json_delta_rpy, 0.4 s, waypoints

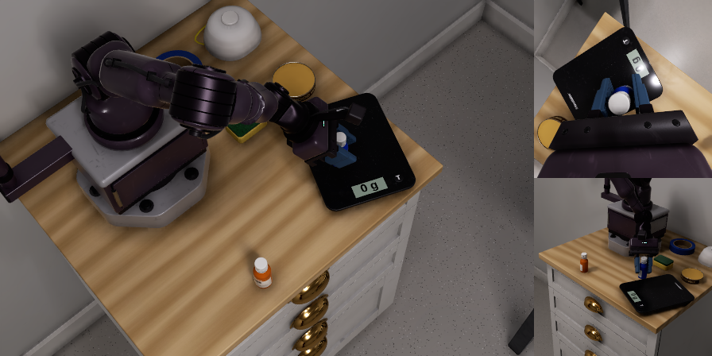R 253 256 94, 44 46 -77, 73 -69 0, 29. Camera 726 -239 1197, -41 29 -87, 65 76 -6

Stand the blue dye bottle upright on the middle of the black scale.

{"arm": {"position": {"x": -22.0, "y": 54.1, "z": -20.9}, "rotation": {"roll": 0.4, "pitch": 0.3, "yaw": 1.8}, "grip": 0.00}}
